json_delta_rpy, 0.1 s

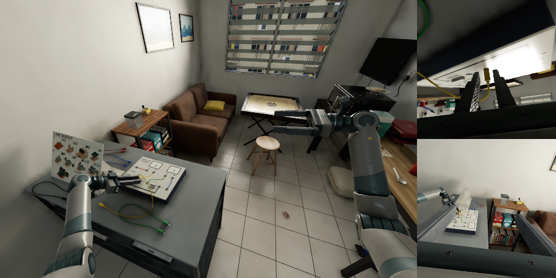R 647 -343 473, 46 88 -16, 89 -46 2, 128. L 743 343 74, 50 -64 -58, 79 61 1, 28. Base. Camera 143 -10 768, 81 -8 -59, -10 -99 0

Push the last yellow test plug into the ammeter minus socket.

{"left": {"position": {"x": -5.4, "y": 7.1, "z": 6.3}, "rotation": {"roll": 0.2, "pitch": 1.0, "yaw": 1.5}}}
